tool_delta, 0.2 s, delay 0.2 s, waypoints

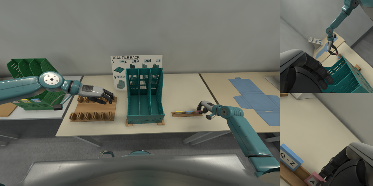R 441 631 309, 0 100 1, -3 -1 100, 4, tips 15 37 125, 21 55 126, 4 56 126. L -169 412 253, 31 95 6, -95 31 -8, 18, tips 15 -31 124, 21 -63 125, 4 -63 125. Base. Camera 681, 0 80 60, 100 0 0

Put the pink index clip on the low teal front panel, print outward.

R500500465501500499496t501513496i499489496m500496498 L501499499500500500499t500500500i500501500m500501500 B500500500
